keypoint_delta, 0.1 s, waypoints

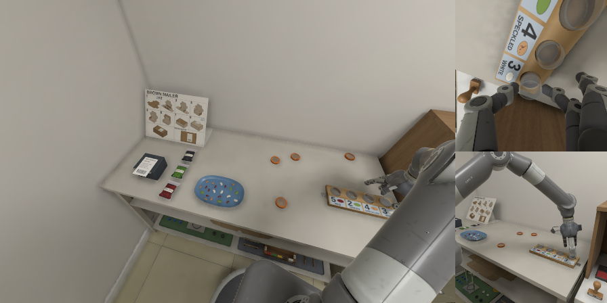R 739 702 364, 21 98 3, -18 0 98, 42, tips 0 -35 176, 30 95 177, 0 30 178, -30 95 176. Base. Camera 764, 0 73 68, 100 0 0

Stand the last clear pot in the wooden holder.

R498504500498500514502500486t500509498i500500500m500486496r500500500 B500500500
